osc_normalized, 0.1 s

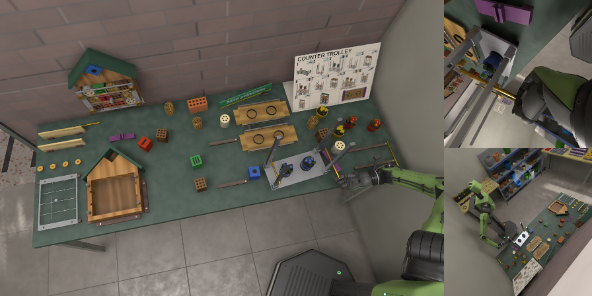R 242 -447 155, 80 43 42, 32 28 -90, 0, tips 18 38 105, 19 53 107, 6 43 64, -10 38 59. Base. Camera 539 83 1381, 16 -35 -92, -92 -40 -1

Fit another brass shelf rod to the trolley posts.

[0.008, -0.010, 0.001, -0.013, 0.021, 0.008, 1.00, 0.000, 0.000, 0.000, 0.000, 0.000, 0.000, 0.000, 0.000, 0.000, 0.000, 0.000, 0.000, 0.000, 0.000, 0.000]
